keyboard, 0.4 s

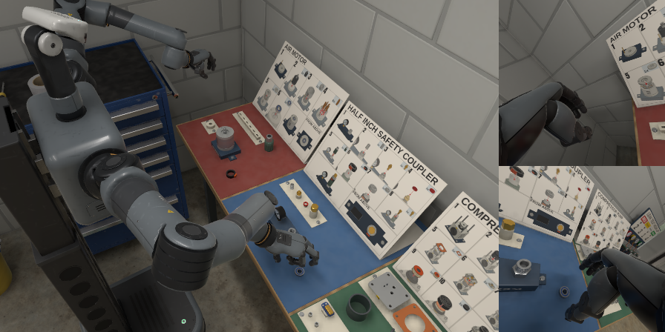R 124 958 583, 18 98 -1, 98 -18 -12, 77, tips 16 0 124, 28 94 125, 6 93 124, -13 40 66. L -165 847 1362, 19 93 32, -47 37 -80, 26, tips 17 -26 123, 25 -68 124, 6 -68 124, -13 -41 67. Base. Camera 1861, 0 71 70, 100 0 0

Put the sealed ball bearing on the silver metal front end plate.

R> d2 f3 s4
